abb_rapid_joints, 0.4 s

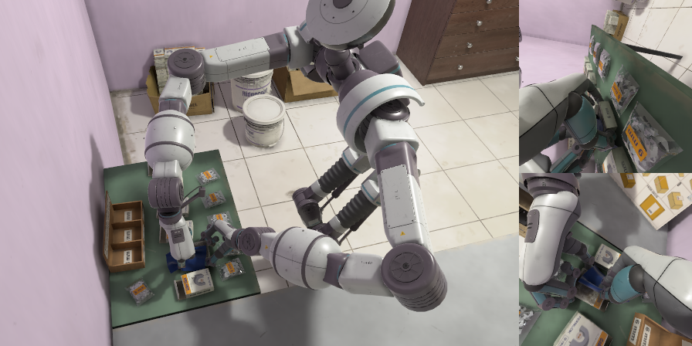R joints 116 4 -101 79 94 -60 -14, 683 239 849, -2 -31 -95, 5 95 -31, 0, tips 20 49 154, 29 65 155, 5 63 154. L joints -59 107 56 126 30 -11 -16, 624 232 820, 71 -3 -70, 4 100 1, 40, tips 22 -16 148, 23 -98 145, 9 -56 78. Torso joints 414. Base. Camera 724 993 2036, -23 -63 -74, -95 31 3
T_ROB_R: MoveAbsJ [116.2,4.3,-100.7,78.7,94.3,-60.2,-14.0], vmax, fine, tool0;
T_ROB_R: g_MoveTo 0.0;
T_ROB_R: Set_thumb [20.2,48.9,154.2];
T_ROB_R: Set_index [29.4,64.5,155.4];
T_ROB_R: Set_middle [5.4,63.0,154.5];
T_ROB_L: MoveAbsJ [-59.3,106.9,55.8,125.5,30.1,-10.6,-15.8], vmax, fine, tool0;
T_ROB_L: g_MoveTo 40.5;
T_ROB_L: Set_thumb [21.6,-16.1,148.3];
T_ROB_L: Set_index [23.3,-97.8,145.0];
T_ROB_L: Set_middle [8.9,-56.1,78.4];
Set_torso [413.5];
Set_base [0.0,0.0,0.0];

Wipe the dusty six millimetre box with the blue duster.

T_ROB_R: MoveAbsJ [116.0,4.2,-100.9,78.5,94.2,-60.3,-14.0], vmax, fine, tool0;
T_ROB_R: Set_thumb [23.2,67.1,148.2];
T_ROB_R: Set_index [29.1,50.8,150.6];
T_ROB_R: Set_middle [6.2,58.3,152.3];
T_ROB_L: MoveAbsJ [-58.5,106.8,55.2,125.5,30.7,-10.4,-16.0], vmax, fine, tool0;
T_ROB_L: g_MoveTo 25.5;
T_ROB_L: Set_thumb [22.7,-28.1,147.6];
T_ROB_L: Set_index [24.1,-87.2,143.0];
T_ROB_L: Set_middle [8.9,-56.1,78.3];
